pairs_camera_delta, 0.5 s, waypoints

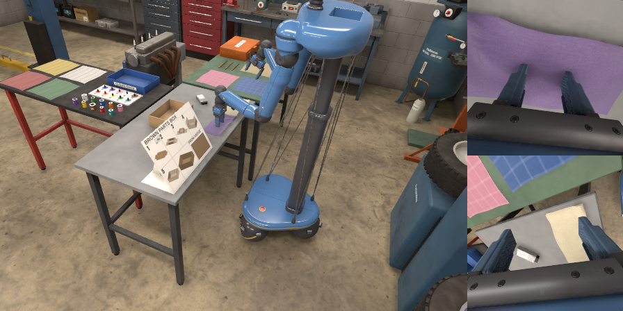R 130 -584 2176, -38 62 69, 71 67 -22, 94. L -90 -211 1983, -6 78 63, -43 55 -72, 51. Base. Camera 1093, 6 -78 -62

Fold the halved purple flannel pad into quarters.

R: position x=-1 y=-1 z=+0 | L: position x=+0 y=+3 z=+2 rotation rx=+0.2 ry=+0.3 rz=-0.2 grip=-8 | base forward=+0 left=+0 turn_left=+0.0
